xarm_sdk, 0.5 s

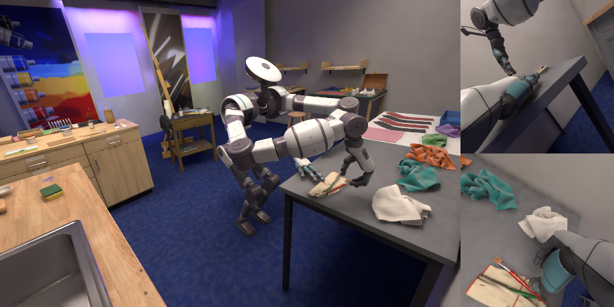R 809 -179 894, -44 8 -89, 90 5 -44, 32, tips 21 32 153, 30 84 155, 6 84 154. L 583 -135 745, 39 -18 -90, -82 38 -43, 36, tips 73 -128 92, 38 -177 119, 6 -191 123. Base. Camera 1107 -1068 1407, -72 57 -41, 65 76 -8
right.set_servo_cartesian([809.0, -178.8, 894.0, -153.7, -5.4, 90.4])
right.set_gripper_position(227)
right.move_thumb(21.4, 32.0, 153.3)
right.move_index(29.8, 84.0, 155.0)
right.move_middle(5.6, 84.3, 154.3)
left.set_servo_cartesian([582.9, -134.8, 744.6, -154.7, 0.0, -114.8])
left.set_gripper_position(257)
left.move_thumb(72.9, -127.9, 91.9)
left.move_index(37.8, -177.1, 119.2)
left.move_middle(5.7, -191.4, 123.5)
base.move(0.0, 0.0, 0.0)

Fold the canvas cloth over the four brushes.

right.set_servo_cartesian([808.4, -178.3, 894.8, -154.8, -5.2, 90.5])
right.set_gripper_position(194)
right.move_thumb(21.4, 35.0, 153.3)
right.move_index(29.8, 81.0, 155.0)
right.move_middle(6.6, 84.3, 154.3)
left.set_servo_cartesian([582.9, -134.1, 756.6, -155.0, 0.0, -114.9])
left.set_gripper_position(247)
left.move_thumb(72.6, -128.0, 91.9)
left.move_index(37.7, -176.7, 120.3)
left.move_middle(6.1, -189.3, 125.9)
